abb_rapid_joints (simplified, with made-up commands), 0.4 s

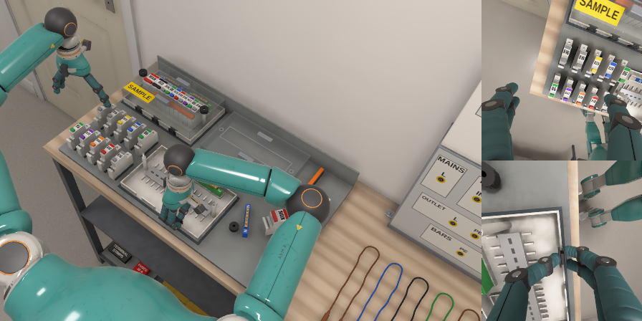R joints 123 39 -73 108 103 -89 -66, 388 34 56, -9 3 -100, -95 31 10, 4, tips 0 -10 144, 12 11 146, -12 12 146. L joints 133 81 -87 69 -75 104 -72, 576 401 188, 0 0 -100, 0 -100 0, 126, tips 0 75 145, 12 -74 147, -12 -74 147. Torso joints 351. Base. Camera -137 -274 1126, 57 17 -80, 35 -93 6
T_ROB_R: MoveAbsJ [122.6,39.2,-72.7,108.1,103.3,-89.2,-65.6], v10, fine, tool0;
T_ROB_R: g_MoveTo 3.8;
T_ROB_R: Set_thumb [0.0,-9.6,143.9];
T_ROB_R: Set_index [11.5,10.8,145.9];
T_ROB_R: Set_middle [-11.5,11.8,145.5];
T_ROB_L: MoveAbsJ [133.0,81.1,-86.7,69.5,-74.7,103.8,-72.1], v10, fine, tool0;
T_ROB_L: g_MoveTo 126.1;
T_ROB_L: Set_thumb [0.0,75.1,145.4];
T_ROB_L: Set_index [11.5,-74.1,146.5];
T_ROB_L: Set_middle [-11.5,-74.1,146.5];
Set_torso [350.8];
Set_base [0.0,0.0,0.0];

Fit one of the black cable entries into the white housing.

T_ROB_R: MoveAbsJ [122.4,39.1,-72.8,108.2,103.0,-89.0,-65.5], v10, fine, tool0;
T_ROB_R: g_MoveTo 0.0;
T_ROB_R: Set_thumb [0.0,26.4,117.9];
T_ROB_R: Set_index [11.5,-21.2,125.9];
T_ROB_R: Set_middle [-11.5,-17.7,128.5];
Set_base [-0.1,0.0,0.0];
